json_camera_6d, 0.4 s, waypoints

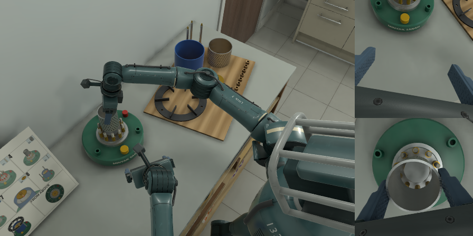R -262 -19 1160, -26 60 76, -16 -80 58, 71. L -95 148 962, -25 -5 97, 93 -30 23, 110. Base. Camera 1127, 2 -59 -81
{"right": {"position": [-0.262, -0.019, 1.160], "rotation": [-0.951, -0.029, -0.309, -0.163, -0.799, 0.578], "gripper": 0.071}, "left": {"position": [-0.095, 0.148, 0.962], "rotation": [-0.274, -0.954, -0.121, 0.928, -0.295, 0.227], "gripper": 0.110}, "base": [0.000, 0.000, 0.000]}

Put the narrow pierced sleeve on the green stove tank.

{"right": {"position": [-0.263, 0.003, 1.190], "rotation": [-0.951, -0.031, -0.309, -0.163, -0.799, 0.579], "gripper": 0.061}, "left": {"position": [-0.095, 0.148, 0.962], "rotation": [-0.274, -0.954, -0.121, 0.928, -0.295, 0.227], "gripper": 0.110}, "base": [0.000, 0.000, 0.000]}
